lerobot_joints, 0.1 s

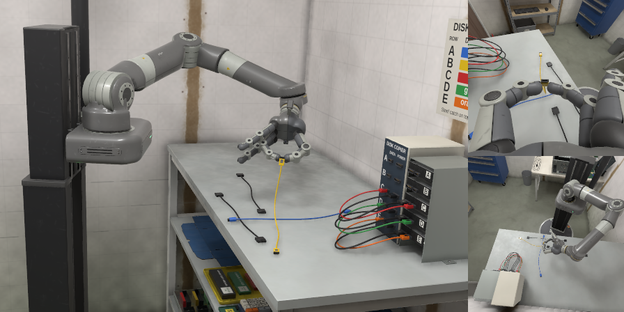R joints -65 73 -73 97 -9 79 162, 563 -36 176, -15 -82 -55, -99 15 4, 7, tips 0 -18 158, 30 114 166, 0 12 161, -30 117 163. Torso joints 774. Base. Camera 432 -1663 613, 0 97 -26, 100 2 5
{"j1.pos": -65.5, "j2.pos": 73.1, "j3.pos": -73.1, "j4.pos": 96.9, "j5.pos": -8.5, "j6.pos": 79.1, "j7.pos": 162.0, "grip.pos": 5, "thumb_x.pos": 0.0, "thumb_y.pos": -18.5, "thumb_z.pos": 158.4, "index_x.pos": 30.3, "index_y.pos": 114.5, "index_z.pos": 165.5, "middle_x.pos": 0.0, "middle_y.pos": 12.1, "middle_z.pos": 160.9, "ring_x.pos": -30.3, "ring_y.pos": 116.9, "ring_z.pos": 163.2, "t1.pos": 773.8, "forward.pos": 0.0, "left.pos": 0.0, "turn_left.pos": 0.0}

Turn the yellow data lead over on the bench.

{"j1.pos": -64.2, "j2.pos": 80.1, "j3.pos": -70.3, "j4.pos": 89.1, "j5.pos": -10.2, "j6.pos": 87.4, "j7.pos": 164.6, "grip.pos": 0, "thumb_x.pos": 0.0, "thumb_y.pos": -16.5, "thumb_z.pos": 157.2, "index_x.pos": 30.3, "index_y.pos": 120.1, "index_z.pos": 160.6, "middle_x.pos": 0.0, "middle_y.pos": 9.1, "middle_z.pos": 158.6, "ring_x.pos": -30.3, "ring_y.pos": 117.0, "ring_z.pos": 163.2, "t1.pos": 773.8, "forward.pos": 0.2, "left.pos": 0.0, "turn_left.pos": 0.0}
